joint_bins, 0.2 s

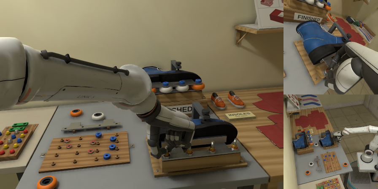R joints 19 -17 130 -35 40 29, 486 -180 75, 1 0 -100, 74 -67 1, 0, tips 24 51 155, 26 79 157, 9 64 89, -14 61 80, -31 60 72. Torso joints 318. Base. Camera -110 -239 516, 90 20 -38, 19 -98 -5

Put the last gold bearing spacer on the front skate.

128 128 128 128 128 128 2 128 125 129 128 131 129 128 128 128 128 128 128 128 128 128 128 128 128 128
